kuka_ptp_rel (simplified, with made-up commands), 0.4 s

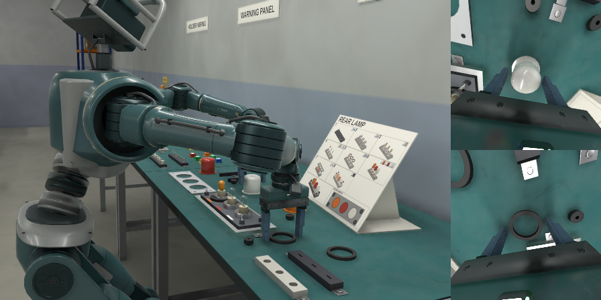R joints 86 59 -99 113 -97 79 -35, 413 -258 14, 0 0 -100, -100 0 0, 80. L joints 91 30 -100 85 -88 80 -35, 516 136 43, 0 0 -100, 100 0 0, 70. Torso joints 303. Base. Camera -113 -1164 419, 37 91 -19, 93 -37 2

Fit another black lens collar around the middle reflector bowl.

R: PTP_REL {A1 -0.06, A2 -0.04, A3 0.00, A4 -0.07, A5 -0.01, A6 -0.01, A7 -0.05}
R: GRIP(63.4)
L: PTP_REL {A1 -0.70, A2 -0.24, A3 -0.31, A4 -0.40, A5 -0.45, A6 -0.63, A7 -0.09}
L: GRIP(53.3)
